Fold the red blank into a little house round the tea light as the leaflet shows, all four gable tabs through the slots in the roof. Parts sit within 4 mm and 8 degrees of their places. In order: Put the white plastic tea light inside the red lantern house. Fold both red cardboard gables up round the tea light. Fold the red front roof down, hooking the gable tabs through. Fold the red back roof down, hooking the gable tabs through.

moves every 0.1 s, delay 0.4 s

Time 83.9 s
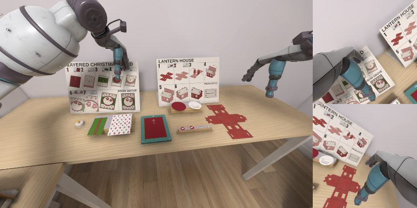C538 R609553351500600501506499600119t521486652i530630654m506630655e655484220 L456550378500600499495499400119t522514652i530370654m506370654e365546299 E503538

hold
Rt500503501i500497501m500496500 L496503497t500497501i500503501m500504500
Rt500507501i500493501m500493500 L489506493t500493501i500507501m500507500
Rt500510501i500490501m500490500 L479512487500501500500t500490501i500510501m500510500
Rt500511500i500490500m500489500 L470517482500502500500t500489500i500510500m500511500
Rt500510500i500490500m500489500 L463521478500502500500t499490500i500510500m500511500
Rt500510500i500490500m500489500 L460522476500502500500t499490500i500510500m500511500
Rt500510500i500490500m500489500 L460523475500502500500t500494500i500510500m500510500e464503452
Rt500506500i500491500m500495500 L460523475499502499500t500494500i500503500m500505500e465500449
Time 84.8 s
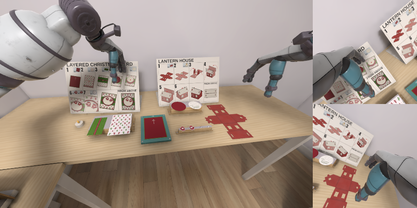C538 R609553351500600501506499600101t522497653i530618655m506620654e655484220 L448554374500600500493500400102t522503653i530381655m506380654e358549292 E503538

Rt500505500i500496500m500495500 L460523475499502499500t500495500i500503500m500503500e468498447
Rt500499500i500501500m500499500 L460523476500502500500t500493500i500503500e471496446
Rt500506500i500497500m500497500 L460523476500502500500t500499500i500501500e474491445
Rt500501500i500499500 L460524475499502500500t500498500i500501500m500501500
Rt500503500 L462524477t500501500
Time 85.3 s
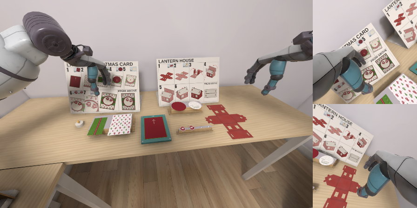C538 R609553351500600501506499600075t522509653i530604655m506607654e655484220 L428566361500600500490500401079t521492653i530392655m506393654e340551267 E503538

Rt500509500i500495500m500496500 L465526479500502500500
Rt500501500i500500499m500499500 L469529481
Ri500501500 L473530483
L478527487500501499500
Ri500501500m500501500 L484521491
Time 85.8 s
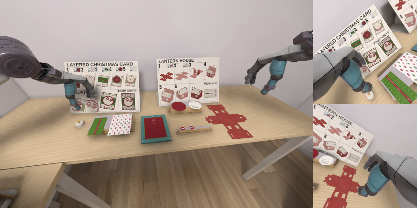C538 R609553351500600501506499600068t522514653i530603655m506603655e655484220 L408578349500600500486500401074t521489653i530395655m506394654e328545239 E503538

Rt500499500 L491513494
L497505498
hold
L500500500
hold
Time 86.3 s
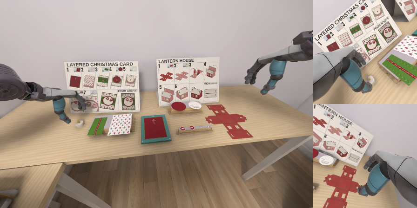C538 R609553351500600501506499600069t521513653i530603655m506603655e655484220 L398590343500600500484500401075t521489653i530395655m506394654e326538223 E503538

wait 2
Rt500502500i500498500m500498500 L498507501t500498500i500501500m500502500
Rt500506500i500494500m500494500 L497515501t500495500i500504500m500505500
Rt500509500i500491500m500491500 L496521501500500501500m500505500
Rt500511500i500489500m500490500 L496522500t500495500i500504500m500505500
Rt500510500i500489500m500489500 L497522500t500496500i500504500m500505500
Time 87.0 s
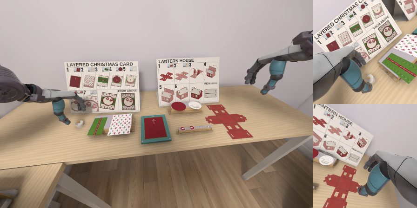C538 R609553351500600501506499600069t521513653i530603654m506603655e655484220 L397591343500600500484500401074t521489653i530395655m506394654e325538223 E503538

Rt500509500i500495500m500495500 L499520500t500496500i500505500m500505500
Rt500502500i500495500m500495500 L500517501t500496500i500505500m500505500
Rt500503500 L500515500t500496500i500505500m500505500
Rt500501500 L500509500t500496500i500505500m500505500
Rt500501500 Lt500496500i500506500m500505500
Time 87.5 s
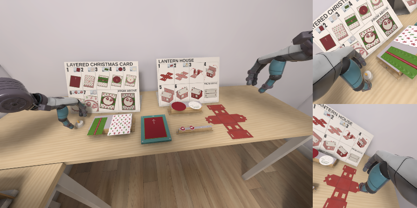C538 R609553351500600501506499600040t522527653i530588655m506589655e655484220 L396602343499600500484500401060t521482653i530401655m506403655e325539223 E503538

Rt500501500i500499500m500499500 Lt500496500i500506500m500505500
Ri501500500 L500501500t500496500i500506500m500505500
Ri501500500 Lt500496500i500506500m500505500
Ri500501500 Lt500495500i500506500m500505500
Ri499500500 Lt500495500i500506500m500505500
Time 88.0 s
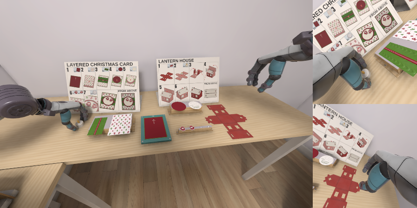C538 R609553351500600501506499600036t522529653i530586655m506586655e655484221 L396606343499600500484500401047t521477653i530410655m506411655e325539223 E503538

Lt500495500i500507500m500505500
Lt500494500i500507500m500505500
Lt500494500i500507500m500505500
Lt500499500i500502499m500505500
Lt500496499i500505499m500501500
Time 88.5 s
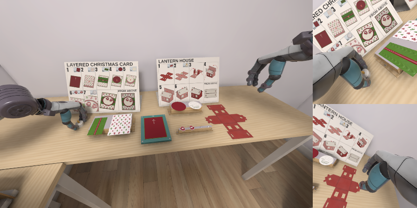C538 R609553351500600501506499600035t522530653i530586655m506585655e655484221 L396606343499600500484500401034t521473654i529419655m506418655e325539223 E503538

Lt500492498i500506498m500501499
R500496500e501498499 L499497500t501488498i500508498e500497500
R500489500e501493499 L499490500t501487497i500509497m500502498e500491499
R500481499e501486498 L500481500t501488498m500503499e500484499
R500475499e500480498 L500476500t501491498i500507498m500502499e500481499
R500471499501500500500e499478498 L500471500e500480499
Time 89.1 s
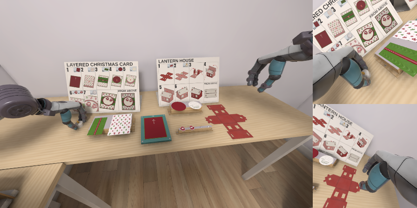C538 R609553351500600501506499600035t522530653i529586654m506585655e655484220 L396606343499600500484500401029t521471653i530422655m506422655e325539223 E503538

R499472500e499478498 L500472500e500481499
R499476500e499478499 L501476500e500482499
R500479501e499478500 L501479500e500482500
R500478501e499477500 L500478501e500482499
R500478500e499477500 L500477501e500482499
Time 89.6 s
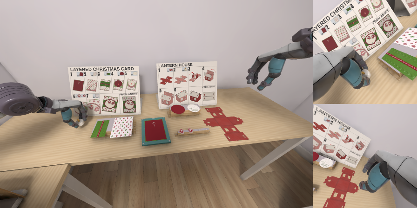C538 R609551353500600501506499600035t522530653i529586654m506585655e655484222 L396604345500600500485500401029t521471653i530422655m506422654e326540225 E503538

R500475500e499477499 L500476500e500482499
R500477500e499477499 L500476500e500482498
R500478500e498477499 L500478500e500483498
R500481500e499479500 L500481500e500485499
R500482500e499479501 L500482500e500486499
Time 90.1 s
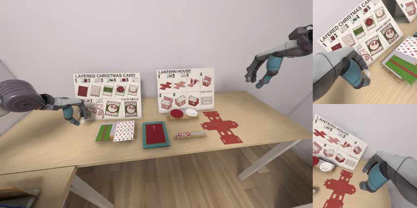C538 R609551356501600501506499600035t522530653i529586654m506585655e655484224 L396604348499600500484500401029t521471653i530422655m506422654e326542228 E503538

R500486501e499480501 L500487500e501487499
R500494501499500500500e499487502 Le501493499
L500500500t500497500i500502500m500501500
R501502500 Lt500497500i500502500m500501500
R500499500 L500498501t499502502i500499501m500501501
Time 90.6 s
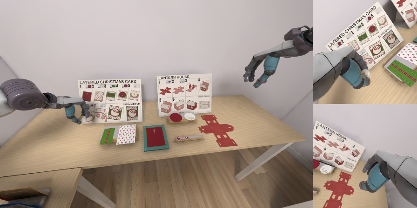C538 R609552359500600501506499600035t522530653i529585654m506585655e654485227 L396605351500600500484500401022t522467652i530426654m506422654e326546231 E503538

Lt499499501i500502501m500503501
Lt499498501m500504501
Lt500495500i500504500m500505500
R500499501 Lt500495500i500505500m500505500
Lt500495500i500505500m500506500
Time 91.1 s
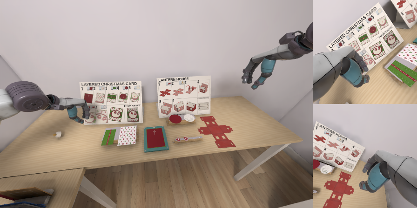C538 R610554360500600500506500600035t522530653i529585654m506585655e654486229 L396607352499600500484500401015t522462653i530429654m506424654e326548231 E503538

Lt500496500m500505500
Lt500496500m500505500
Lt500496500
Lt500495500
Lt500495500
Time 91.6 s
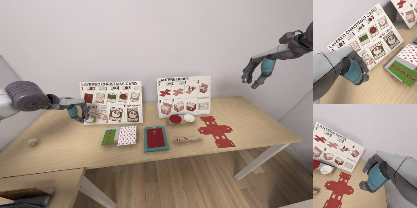C538 R610554360500600500506500600035t522530653i529585654m506585655e654486229 L396607352499600500484500401002t521456653i530435655m506432655e326548231 E503538

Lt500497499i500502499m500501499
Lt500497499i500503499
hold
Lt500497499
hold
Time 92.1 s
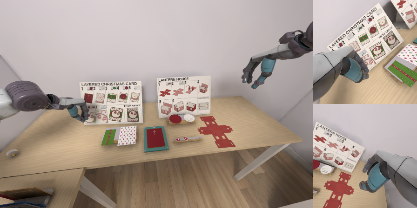C538 R610554360500600500506500600035t522530653i529585654m506585655e654486229 L396607352499600500484500401000t521451654i530435655m506436655e326548231 E503538

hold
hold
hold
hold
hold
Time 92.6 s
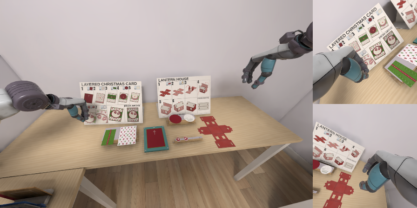C538 R610554360500600500506500600035t522530653i529585654m506585655e654486229 L396607352499600500484500401000t521451653i530436655m506437654e326548231 E503538

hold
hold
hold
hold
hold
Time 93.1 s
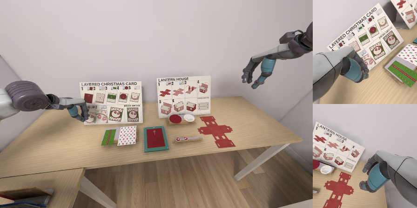C538 R610554360500600500506500600035t522530653i529585654m506585655e654486229 L396607352499600500484500401000t521451653i530436655m506437654e326548231 E503538

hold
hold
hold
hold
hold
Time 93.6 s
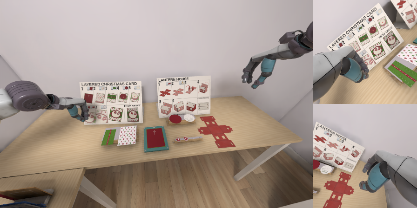C538 R610554360500600500506500600035t522530653i529585654m506585655e654486229 L396607352499600500484500401000t521451653i530436655m506437654e326548231 E503538

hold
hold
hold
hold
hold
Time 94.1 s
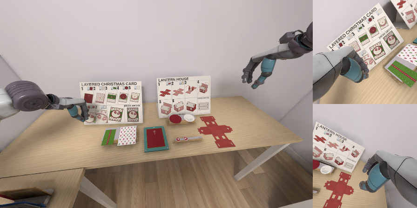C538 R610554360500600500506500600035t522530653i529585654m506585655e654486229 L396607352499600500484500401000t521451653i530436655m506437654e326548231 E503538

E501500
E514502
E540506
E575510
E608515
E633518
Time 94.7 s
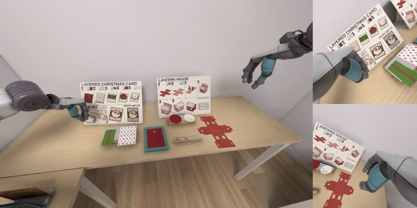C538 R611554359500600500507500600035t522530653i529585654m506585655e654486227 L397607353499600500484500401000t521451653i530436655m506437654e326548233 E504538

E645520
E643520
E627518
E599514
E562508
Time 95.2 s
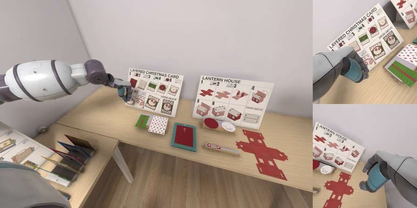C543 R662552285501600500556500583035t522530653i529585654m506585655e633484149 L475605387500600500436500423000t521451653i530436655m506437654e353547319 E534542

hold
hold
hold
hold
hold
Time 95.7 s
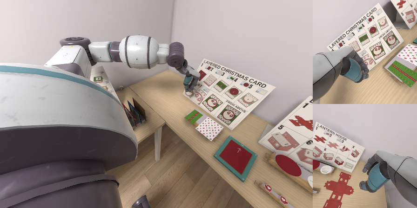C546 R670551201501600500589500546035t522530653i529585654m506585655e581483095 L554604380500600501407500463000t521451653i530436655m506437654e415545378 E562546

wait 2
Lt500503501i499494502m500502498
Lt499521504i499475505m501511484
Lt499536504i497453503m502515461
Lt501551499i495452498m502508451
Lt503533498i494461494m501499462
Lt501529494i495478494
Li497490497
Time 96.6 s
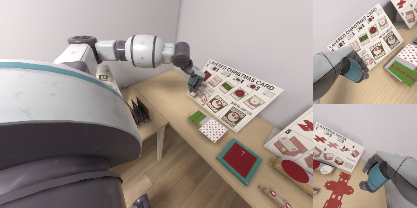C547 R670551199501600500589500545035t522530653i529585654m506585655e579483094 L556604379500600501407500464010t521462656i529419659m507445643e417545379 E563546

Lt499510497i498497499m500498496
Lm500498496
Lt500494501i500501500
L497500501500502500500t500489502i500504502m500499499
L494500502500505500500t500487501i500506501
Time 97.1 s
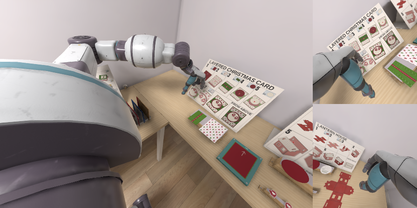C547 R670551199501600500589500545035t522530653i529585654m506585655e579483094 L556603379500600501407500464082t522512652i522370653m508448596e417545379 E563546

L489499505500510500500t500488501i500508501
L484498506500515500500t500489500i500509500
L478497509501520500500t500489500i500510500
L473497512501524501500t500489500i500510500
L470497513501527501500t500489500i500510500
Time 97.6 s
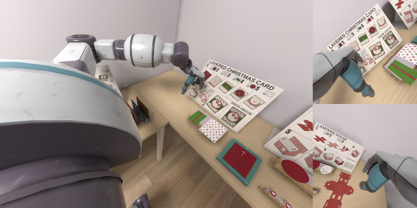C547 R670551199501600500589500545035t522530653i529585654m506585655e579483094 L554604380500600501405500468069t522501653i522377654m508446593e414541378 E563546

L469497514502528500500t500497500i500511500
L467497514503529501500t500498500i500511500
L464497515504530501500t500498500i500505500
L461498515506530502500i500504500
L458499516507531502500t500501500i499500500
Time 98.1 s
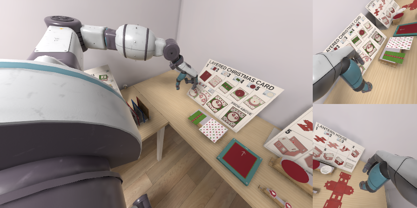C547 R670551199501600500589499545035t522530653i529585654m506585655e579483094 L542602385500600504400499508045t522485653i522393655m508446593e405524373 E563546

L456500516508531503500t500496500i500506500m500500499
L454501516510531504500t500499500i500501500m501500500
L452502517511531505500t500497500i501503500
L450502518512531507500t499500500i500498500m500500501
L449504519513531509500
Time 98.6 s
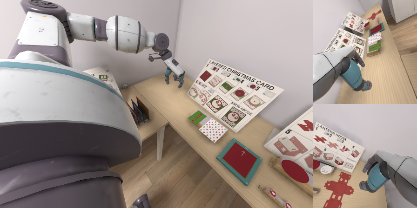C547 R670551199501600500589499545035t522530653i529585654m506585655e579483094 L522601393503599514418494557040t522484653i521402655m508446593e399516368 E563546

L448505520513531511500
L449507520512530514500
L450509521512529517500
L452511521510527520500
L454512522509526523500
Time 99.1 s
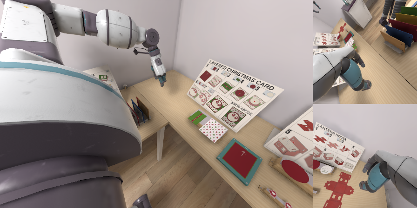C547 R670551199501600500589499545035t522530653i529585654m506585655e579483094 L498602403507594532461473588037t521481653i522403655m509446593e393508362 E563546

L457515523507525527500
L459518523505523530500e518511516
L461521522503521532500
L462523520502519533500
L463525517502518532500
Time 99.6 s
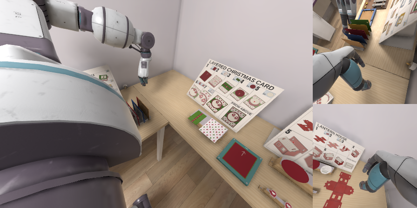C547 R670551199501600500589499545035t522530653i529586654m506585655e579483094 L473607414499588547518454587037t521481653i522403655m508446593e396504363 E563546

L465526514502517531500
L469525510501515528500
L475522507501512523500
L481517505502509517500
L486512502502507512500
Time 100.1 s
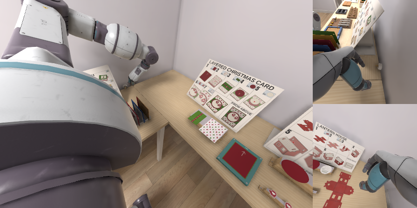C547 R670551199501600500589500545035t522530653i529585654m506585655e579483094 L452618425472579554568476570037t521481653i522403655m508446593e405514371 E563546

L492507501502504507500
hold
L499500500
hold
hold
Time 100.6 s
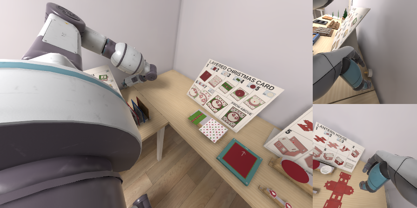C547 R670551199501600500589499545035t522530653i529585654m506585655e579483094 L441626428460568561583499555037t521481653i522403655m508446593e409523375 E563546

L499501500
L494504501500502500500t501496500i500504500
L489507502499504500500i500503500m500500499
L485509503499505500500t501488499i501511499m500500497
L485510504500505500500t500499500i500502500m500499500
L487511505t500495499i500506499m500500499
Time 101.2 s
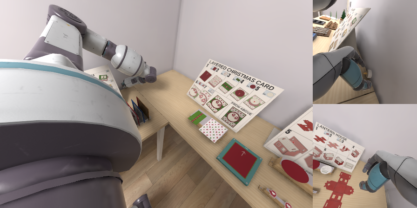C547 R670551199501600500589500545035t522530653i529585654m506585655e579483094 L440627428459567562584500555037t521481653i522403655m508446593e409523375 E563546

L491511506500502500500t499504500i499497500m500500502
L494512506t500503500
L495511506
L496509506
L497507504
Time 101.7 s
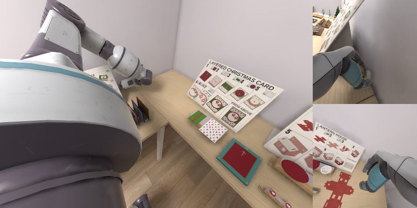C547 R670551199501600500589499545035t522530653i529585654m506585655e579483094 L433632430463567565587500549025t522474653i522410654m509445592e409520374 E563546

L499505502
hold
hold
hold
L499501500t500496500i500502500
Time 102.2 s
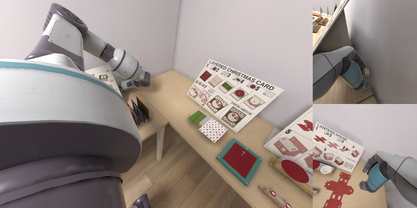C547 R670551199501600500589499545035t522530653i529585654m506585655e579483094 L431636433464567565587500548030t521477653i522408654m509446593e409523375 E563546

L499502500t500495500i500504500
Lt500495500
Lt500496500i501504500
Lt500497500i501504500
L500500500t500497500
Lt500497500i500503500
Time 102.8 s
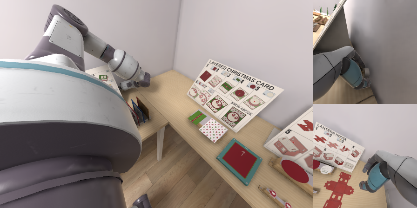C547 R670551199501600500589500545035t522530653i529585654m506585655e579483094 L431637433464567565588500548024t522473653i522410654m509446593e409524375 E563546

Lt500496500i500503500
hold
Li500502500m500500499
Lt500493498i501507498m500500496
Lt500488497i501512497
Lt501488497m500500496
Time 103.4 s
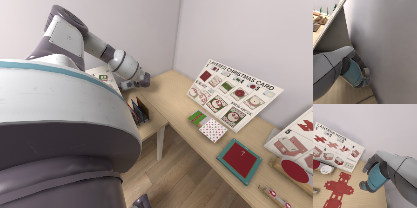C547 R670551199501600500589500545035t522530653i529585654m506585655e579483094 L431637433464567565588500548018t522468653i523415655m509446593e409524375 E563546

Lt501487497i501512498m500500496
Lm500500496
L502497498m500500496
L504494496m500500496
L508492493
L511492492i502512497m500500496
